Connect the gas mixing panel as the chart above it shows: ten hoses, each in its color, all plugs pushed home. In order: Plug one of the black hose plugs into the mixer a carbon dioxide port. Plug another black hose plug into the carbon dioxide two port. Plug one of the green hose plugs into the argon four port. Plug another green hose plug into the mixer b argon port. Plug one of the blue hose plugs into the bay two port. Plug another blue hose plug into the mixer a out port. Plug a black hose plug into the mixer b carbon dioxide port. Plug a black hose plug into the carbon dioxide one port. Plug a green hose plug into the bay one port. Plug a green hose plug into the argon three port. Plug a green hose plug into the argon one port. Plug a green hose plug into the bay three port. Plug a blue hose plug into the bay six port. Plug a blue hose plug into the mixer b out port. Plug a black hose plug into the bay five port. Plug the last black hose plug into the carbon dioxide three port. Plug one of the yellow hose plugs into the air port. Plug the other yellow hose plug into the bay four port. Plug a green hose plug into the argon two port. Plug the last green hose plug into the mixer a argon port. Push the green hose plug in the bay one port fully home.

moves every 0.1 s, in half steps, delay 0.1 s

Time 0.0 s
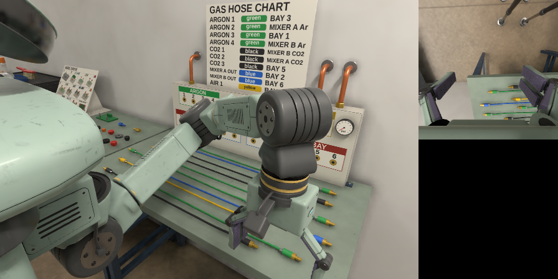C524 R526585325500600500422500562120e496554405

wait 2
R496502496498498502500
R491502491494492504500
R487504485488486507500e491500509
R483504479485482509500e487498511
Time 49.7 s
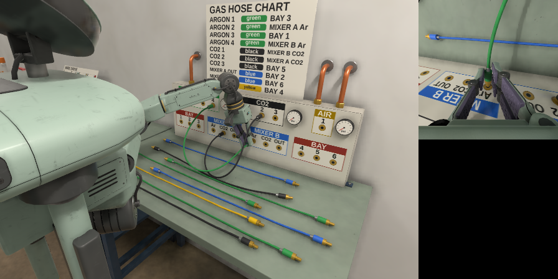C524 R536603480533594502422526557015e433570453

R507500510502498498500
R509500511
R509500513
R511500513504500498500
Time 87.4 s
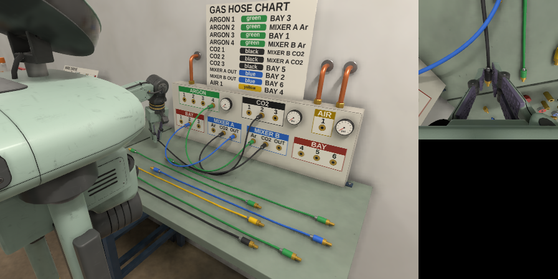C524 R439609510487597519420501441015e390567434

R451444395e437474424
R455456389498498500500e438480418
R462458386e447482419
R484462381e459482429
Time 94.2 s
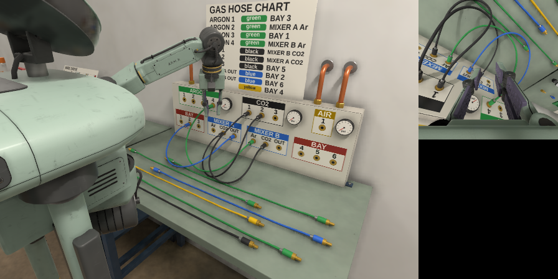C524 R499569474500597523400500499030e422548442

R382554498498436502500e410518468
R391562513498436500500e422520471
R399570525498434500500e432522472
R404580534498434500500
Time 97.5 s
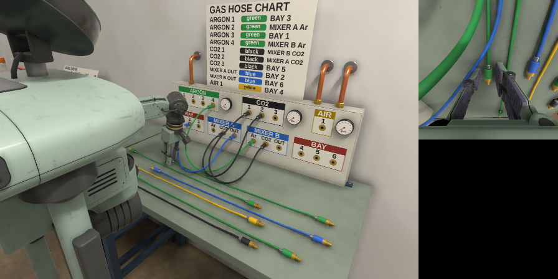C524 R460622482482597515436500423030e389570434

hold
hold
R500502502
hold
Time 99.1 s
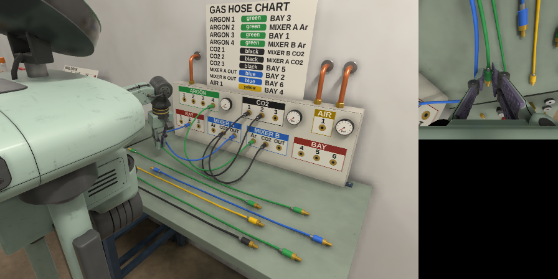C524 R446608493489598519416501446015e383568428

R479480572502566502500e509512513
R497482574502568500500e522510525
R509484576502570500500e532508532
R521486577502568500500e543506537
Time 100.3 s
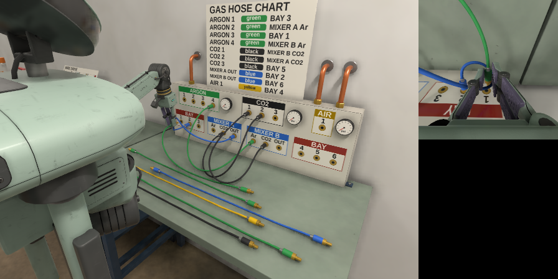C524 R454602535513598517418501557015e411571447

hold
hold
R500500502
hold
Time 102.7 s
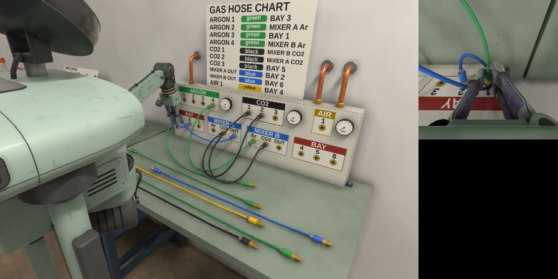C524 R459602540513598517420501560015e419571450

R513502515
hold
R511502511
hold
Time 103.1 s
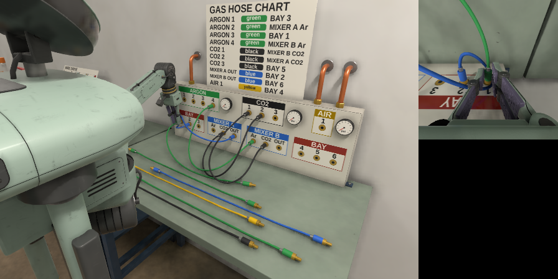C524 R459602541513598517420501560015e421571451

hold
R506500506502500498500
R502500502500500500511
R502500500
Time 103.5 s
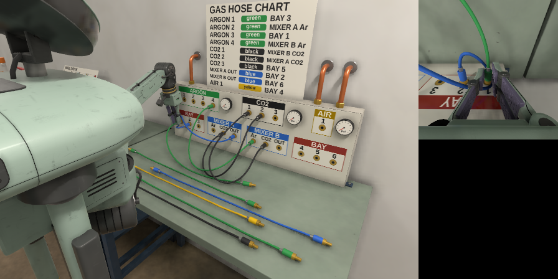C524 R459602541513598516420501560015e421571451

hold
hold
R500498502
R496480496
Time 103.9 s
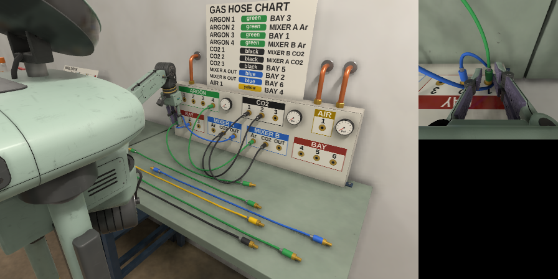C524 R460602541513598516420501560025e421570451

R491458491502502500500
R485440483500504500500
R485432479500506500500
R482426477502508500500e493456486
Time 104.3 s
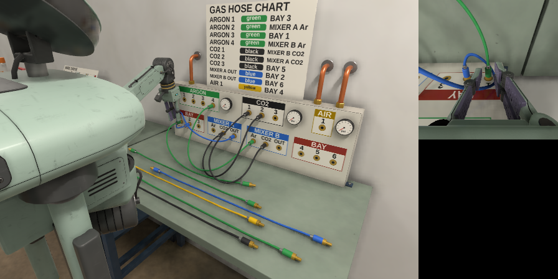C524 R458596539513598516421501561026e420567450

R482430475500508500500
R482438477500508500500
R487450481500508500500
R489468487
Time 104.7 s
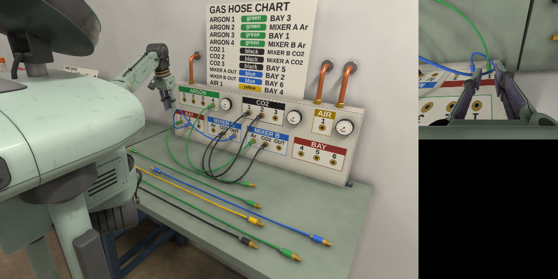C524 R454581534514598516424500565026e419560447

R495482492
R498494498498502500500
hold
R500500500500500500500
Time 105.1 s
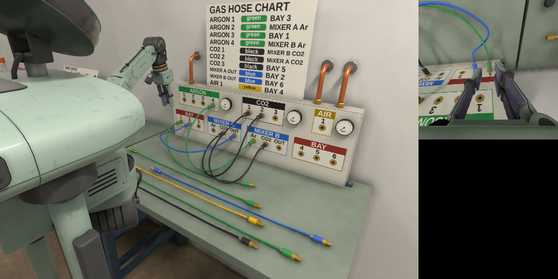C524 R453577532514598516426500567026e419557446

hold
hold
hold
R516498469500508500504
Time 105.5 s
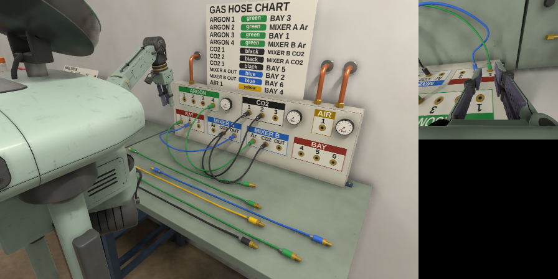C524 R453576532514598515426500567026e419557446

R534496434500516500500
R548492403500524500500e428508475
R555492388500528498500e434506474
R556492382498528498500e448506477
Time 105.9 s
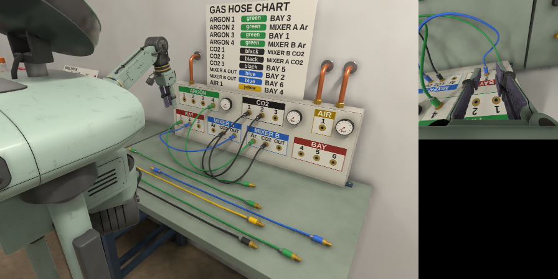C524 R459576521515598515433500574030e410559443

R558492382498528498500e463508482
R560492382498530500500e475504488
R560492382498530500500e479488481
R565494385498530498500e487474481
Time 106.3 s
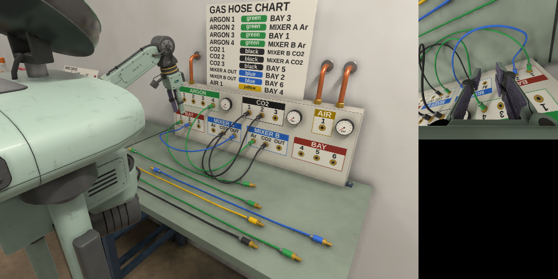C524 R470574497518598512448499586030e401560439

R571498391498530498500e499482492
R583504394498532498500e519492509
R590508402498534500500e533496518
R596512411498532500500e548496525
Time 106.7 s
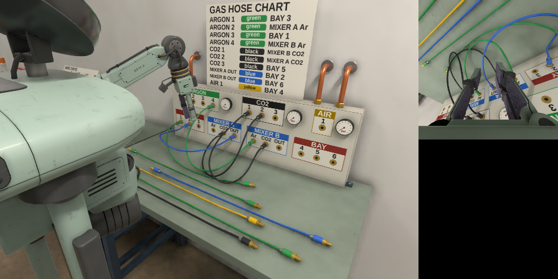C524 R485574475520598508468499595030e400557437

R603516419498532498500e560498530
R605522425498532498500e570500533
R608524431498532498500e578500533
R608526431498532498500e584500531
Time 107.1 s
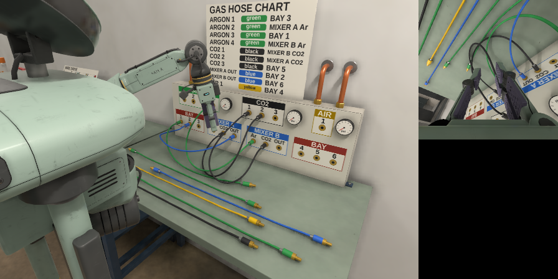C524 R505577458521598503490499599030e411556442

R606532433500534498500e586506526
R596550438500536498500e580518525
R583566448500534498500e572532525
R554572466500528498500e543538521
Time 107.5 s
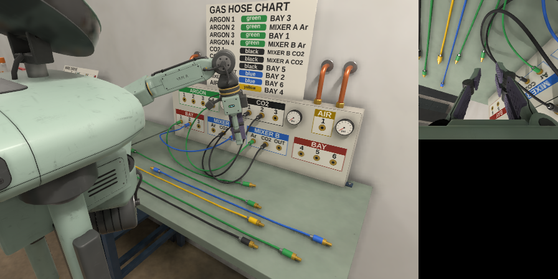C524 R524583446522598498510500599030e429557448

R523566484500520498500e515536515
R504544498500512498500
R500526502
hold
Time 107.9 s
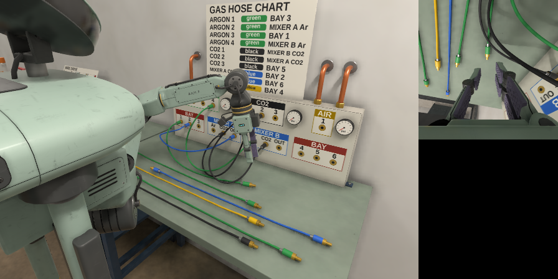C524 R533596440521598494528500596030e434564451

hold
hold
R506532496500502500494
R512564493500504500500
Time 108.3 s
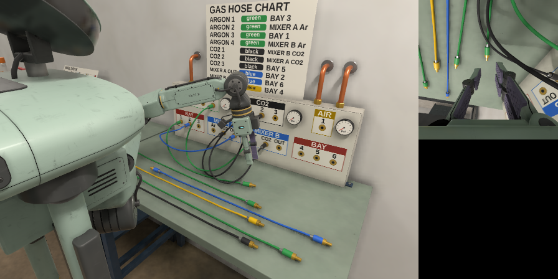C524 R533598440521597494529500596030e434565452

R513586491498506500500e503538510
R514586493
R508576493500504500500
R500562498
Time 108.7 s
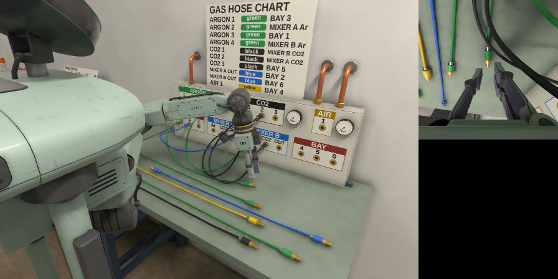C524 R536613438521597492532501595024e435572454

R482536505
R467514512
R465502512e462500495
R473502510
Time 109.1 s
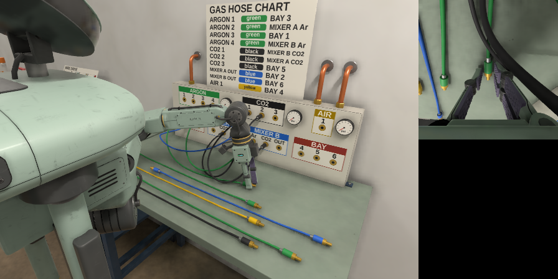C524 R533622439521597492533500594024e431577454

R484502505
R492502503
hold
R500502500500500500476
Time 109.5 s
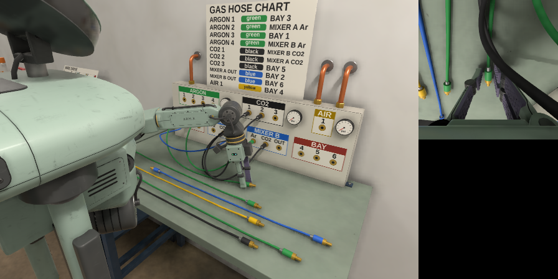C524 R529622440521597492533500594024e427577453

hold
hold
hold
hold
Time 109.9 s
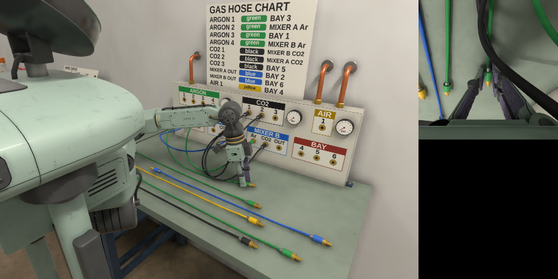C524 R529622441521597493533500594015e427577453

hold
hold
hold
hold
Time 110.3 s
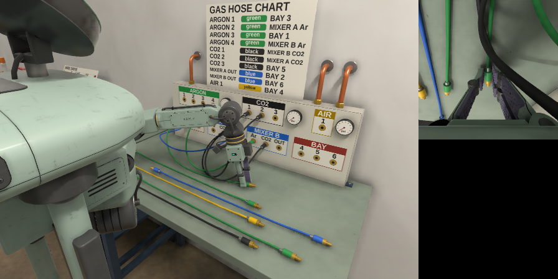C524 R529622440521597493533500594015e427577453

hold
R482484477500504500500
R461470452500510500500
R433466432500520500500e451494487
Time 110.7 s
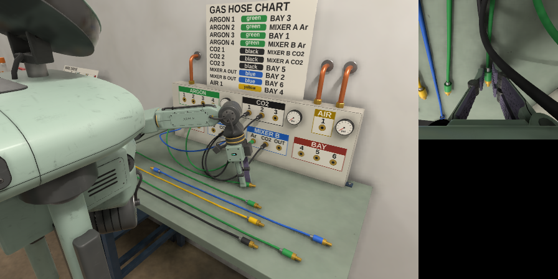C524 R529622440521597492533500594015e427576453

R415474425498528500500e433502482
R400472436498526500500e420508475
R391464453498518500500e408510466
R391452481498506502500e405504458
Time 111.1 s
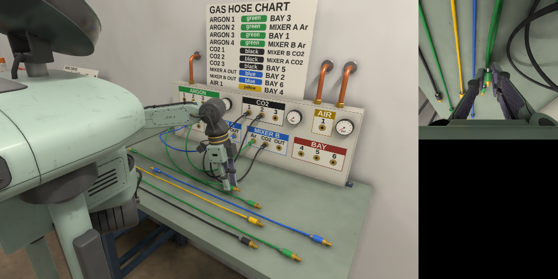C524 R512615425521597490549499587015e413576449

R392444507498494502500e407502450
R396436527496486502500e412496444
R402434541498478502500e416494441
R405432552498472502500e419464425
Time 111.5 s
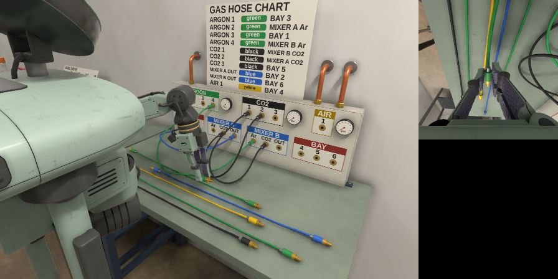C524 R493605424521597490548499588015e394577439

R410434560498468502500e425454421
R412434570500460502500e432436410
R421438577500454502500e451438419
R430442587500448502500e470446438
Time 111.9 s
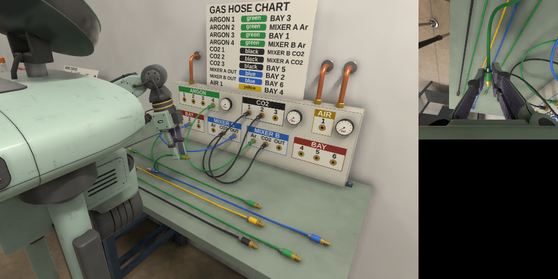C524 R471590437522597494526500597015e378569423

R434444597500444500500e487456459
R449450606502438502500e502454476
R465456613502434502500e520450495
R492464621502436502500e540456523
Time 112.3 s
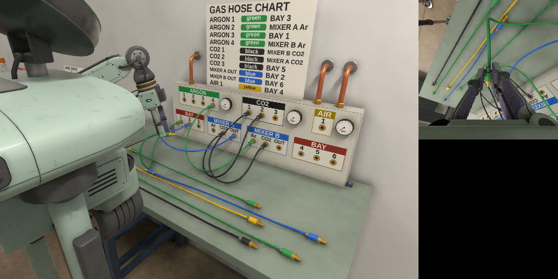C524 R459580453523597500493501600015e374559414

R514472621502440502500e556476554
R538482622502444502500e573486573
R556490613502450502500e581480569
R567496608502456502500e590474562
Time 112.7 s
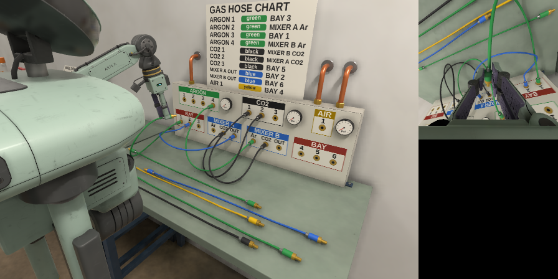C524 R460572480519598510447502585015e385553423

R573498607502458502500e598474558
R573504605502464500500e602484555
R573508601504470500500e604492551
R559512580504482500500e585502540
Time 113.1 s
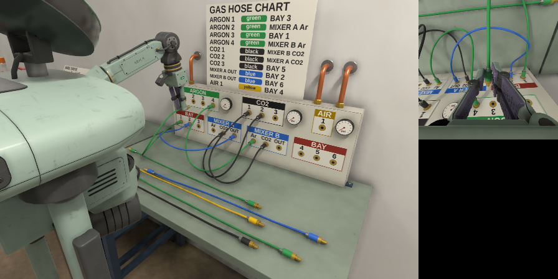C524 R473572502514598514425501566015e405548436

R546512559504490502500e566504530
R528508536
R517506519502498500500
hold
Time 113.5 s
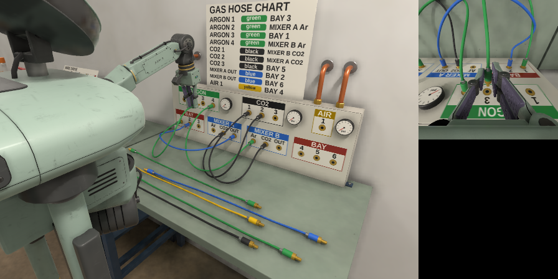C524 R482574514512598516419500559015e420549442

R504502502
hold
hold
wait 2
R504498504
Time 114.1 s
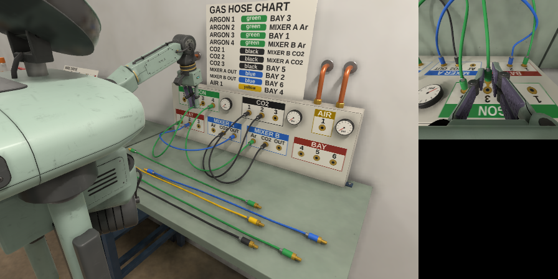C524 R483574515512598517419500559015e420549443

R507498508
R509498509
R509498507
R507498508
